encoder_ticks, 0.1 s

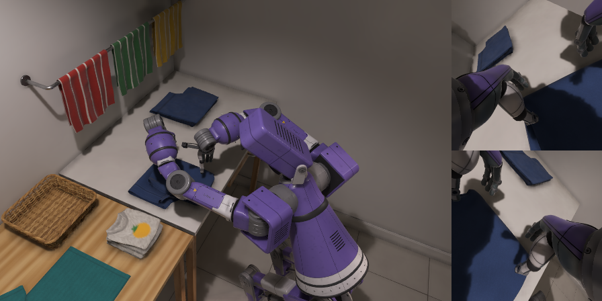R joints 144 -3 -98 81 88 -102 129, 512 95 891, -13 14 -98, 66 -73 -19, 69, tips 15 5 125, 21 89 125, 4 89 125, -13 90 122. L joints 121 25 -60 50 85 -88 -39, 675 168 890, -9 16 -98, -47 87 18, 69, tips 15 -5 125, 21 -89 126, 4 -89 126, -13 -90 122. Torso joints 264. Base. Camera -331 805 2032, 51 -51 -69, -67 -74 5
3682,2013,937,2975,3053,893,3518,69,15,5,125,21,89,125,4,89,125,-13,90,122,3428,2336,1370,2617,3015,1048,1602,69,15,-5,125,21,-89,126,4,-89,126,-13,-90,122,264,0,0,2048

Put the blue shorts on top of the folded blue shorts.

3662,2020,941,2981,3031,886,3531,70,15,5,125,21,89,125,4,89,125,-13,90,122,3420,2323,1369,2600,3010,1065,1592,69,15,-5,125,21,-88,126,4,-88,126,-13,-89,122,266,0,0,2048
